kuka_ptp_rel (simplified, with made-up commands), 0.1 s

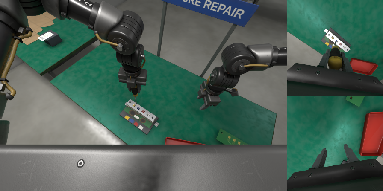R joints 90 46 -112 125 -72 -12 77, 400 -298 963, 0 0 -100, -100 0 0, 55. L joints 108 3 -116 112 -61 8 8, 429 42 1047, 0 0 -100, -16 -99 0, 33. Torso joints 850. Base. Head 0 60. Camera 117 -1 1529, 50 0 -87, 0 -100 0

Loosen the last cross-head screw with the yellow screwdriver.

R: PTP_REL {A1 -0.01, A2 0.05, A3 -0.01, A4 0.05, A5 0.01, A6 -0.04, A7 -0.01}
L: PTP_REL {A1 0.60, A2 -1.38, A3 -0.35, A4 0.33, A5 0.88, A6 0.07, A7 -9.25}
L: GRIP(0.0)
